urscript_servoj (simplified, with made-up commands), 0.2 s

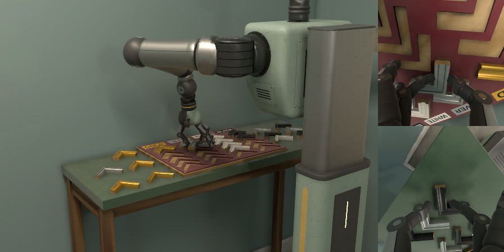R joints 94 83 -112 103 -68 0 -25, 423 -489 43, 5 8 -100, -70 72 3, 30, tips 0 -25 145, 23 103 129, 0 23 147, -23 103 129. L joints 90 27 -108 99 -65 -2 25, 513 77 46, 3 -13 -99, 72 69 -7, 20, tips 0 20 144, 23 -78 145, 0 -18 146, -23 -78 145. Torso joints 734. Base. Camera -981 1088 636, 80 -53 -28, -56 -83 -1
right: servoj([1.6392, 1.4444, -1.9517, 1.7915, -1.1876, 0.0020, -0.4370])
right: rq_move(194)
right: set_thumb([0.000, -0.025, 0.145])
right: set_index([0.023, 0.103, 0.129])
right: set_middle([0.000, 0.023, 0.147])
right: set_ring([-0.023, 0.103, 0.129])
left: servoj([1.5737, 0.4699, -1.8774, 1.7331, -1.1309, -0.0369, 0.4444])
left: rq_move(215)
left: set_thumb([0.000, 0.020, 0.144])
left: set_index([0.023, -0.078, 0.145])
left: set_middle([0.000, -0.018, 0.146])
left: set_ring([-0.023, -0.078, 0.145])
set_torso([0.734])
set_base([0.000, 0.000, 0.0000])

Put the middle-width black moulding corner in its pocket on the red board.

right: servoj([1.6398, 1.4438, -1.9500, 1.7955, -1.1897, 0.0011, -0.4327])
right: rq_move(193)
right: set_middle([0.000, 0.024, 0.146])
right: set_ring([-0.023, 0.103, 0.130])
left: servoj([1.5729, 0.4729, -1.8783, 1.7305, -1.1295, -0.0362, 0.4393])
left: rq_move(246)
left: set_thumb([0.000, -0.001, 0.136])
left: set_middle([0.000, 0.013, 0.131])
left: set_ring([-0.023, -0.077, 0.145])
set_base([0.000, 0.000, 0.0005])
